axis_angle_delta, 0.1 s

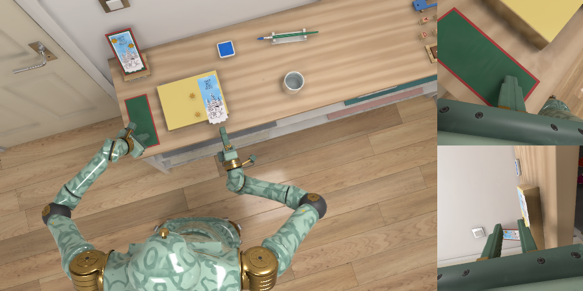R 539 -148 73, 97 26 0, 0 0 -100, 27. L 534 159 20, 39 -40 -83, -71 -70 0, 0. Base. Camera 251 -137 1471, 16 0 -99, -2 -100 -1

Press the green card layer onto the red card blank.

right position: 0.0 0.0 -0.1; rotation: -0.41 0.44 -0.80 0.1
left position: -0.1 0.0 -0.6; rotation: -0.36 0.75 -0.55 0.2
base: 0.0 0.0 0.0
